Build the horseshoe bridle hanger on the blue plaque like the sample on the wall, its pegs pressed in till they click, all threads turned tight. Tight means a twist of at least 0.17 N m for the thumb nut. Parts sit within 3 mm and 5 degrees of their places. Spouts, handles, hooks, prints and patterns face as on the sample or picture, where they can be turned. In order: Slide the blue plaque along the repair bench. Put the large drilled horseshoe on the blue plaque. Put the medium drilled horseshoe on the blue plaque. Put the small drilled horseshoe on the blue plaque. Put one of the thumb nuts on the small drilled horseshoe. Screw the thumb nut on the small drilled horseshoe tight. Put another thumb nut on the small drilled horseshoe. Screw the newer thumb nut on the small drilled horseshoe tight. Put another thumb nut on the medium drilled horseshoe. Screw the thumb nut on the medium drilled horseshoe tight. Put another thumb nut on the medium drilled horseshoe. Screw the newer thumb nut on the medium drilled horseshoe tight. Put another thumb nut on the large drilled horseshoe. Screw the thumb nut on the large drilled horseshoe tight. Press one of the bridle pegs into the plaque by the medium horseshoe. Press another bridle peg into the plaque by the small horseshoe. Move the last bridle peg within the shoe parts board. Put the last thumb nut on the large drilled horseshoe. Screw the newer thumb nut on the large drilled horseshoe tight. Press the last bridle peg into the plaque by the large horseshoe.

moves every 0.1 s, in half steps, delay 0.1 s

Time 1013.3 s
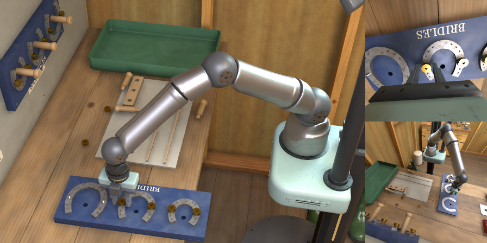C544 R454831508500600500600500498033e524730546

R500500500500392500500
R500500500500394500500e491506521
R500500500500394500500
R500500500500392500500
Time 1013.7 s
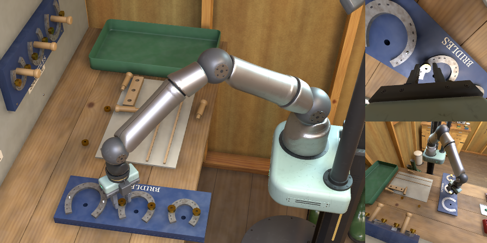C544 R454831508500600500569500573033e522732552

R500500500500392500500
R500502500500392500500
R500502500500392500500
R500500500500392500500
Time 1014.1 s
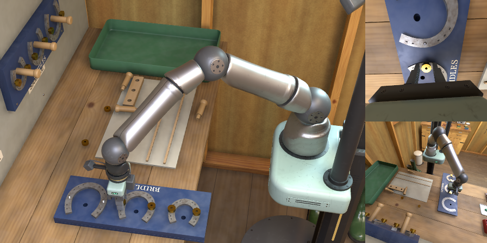C544 R453831508500600500481500598033e519735558

R500500500500418500500
R500500500500462500500
hold
hold
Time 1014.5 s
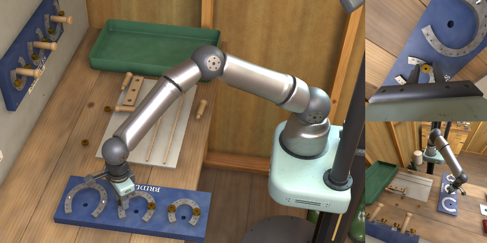C544 R454831508499600500446499584033e518736561

R500500500499500498467
hold
hold
hold
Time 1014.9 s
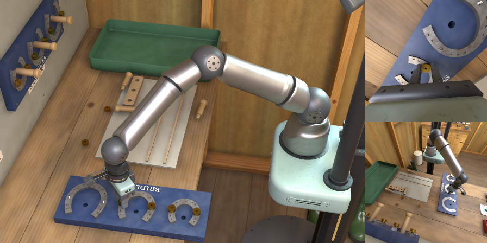C544 R454831508500600500446500584024e518737561

R500500500500526500500
R500500500500570500500
R500500500500598500500
R500500500501606502500
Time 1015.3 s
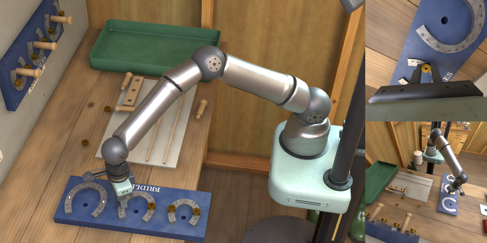C544 R454831508500600500479500598024e519735558

R500500500501608502500
R500500500500608500500
R500500500500608500500
R500500500500608500500
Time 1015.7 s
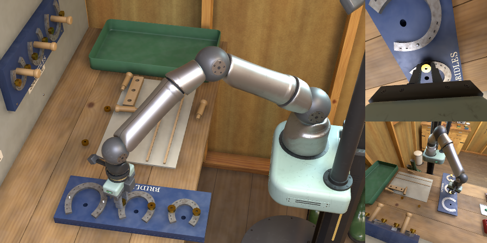C544 R454831508500600500566500575024e522732552

R500500500500608500500
R500500500500608500500
R500500500500608500500
R500500500500608500500
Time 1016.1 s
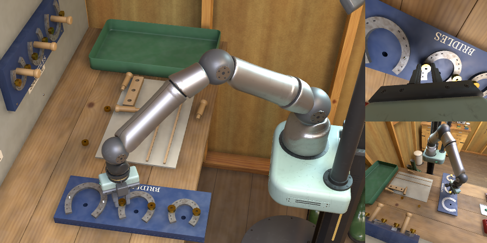C544 R454831508500600500599500511024e524730546

R500500500500608500500
R500500500500608500500
R500500500500608500500
R500500500500608500500
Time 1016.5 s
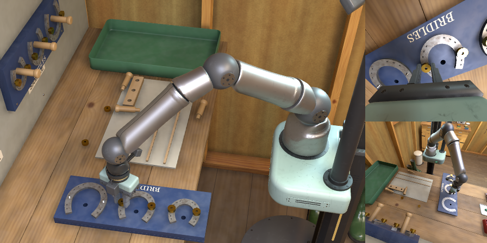C544 R454831508499600500575500434024e527729539

R500500500500610500500
R500500500500608500500
R500500500500608500500e511506464
R500500500500608500500
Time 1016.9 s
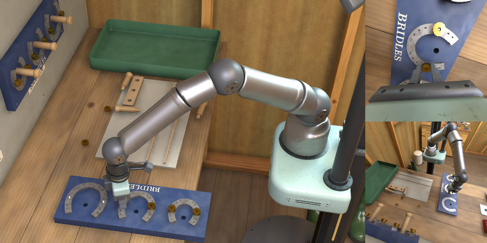C544 R454831508499600500501500400024e530729532

R500500500500608500500
R500500500500608500500
R500500500500608500500
R500500500500608500500
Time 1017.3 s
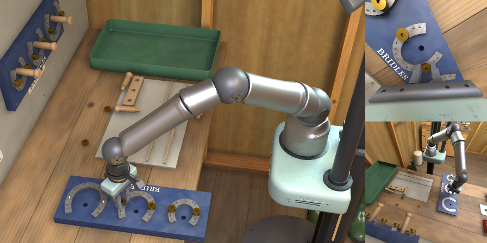C544 R454831508500600500419500441024e532731526

R500500500500608500500
R500500500500608500500
R500500500500608500500
R500500500500608500500
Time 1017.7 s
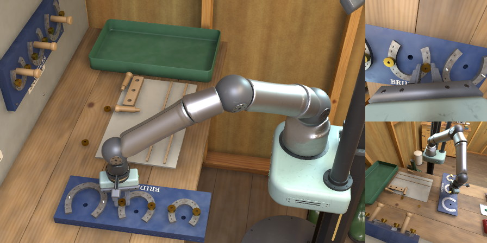C544 R454831508500600500402500520024e534733520

R500500500500608500500
R500500500500608500500
R500500500500590500500e509516471
R500500500500556500500
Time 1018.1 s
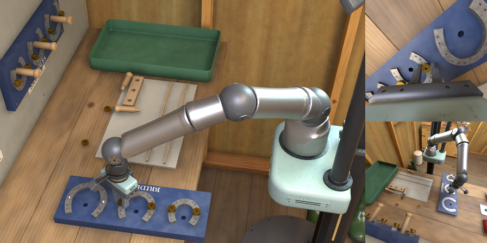C544 R454831508500600500438500579023e536736514

R500500500500528500500
R500500500500512500500
hold
hold
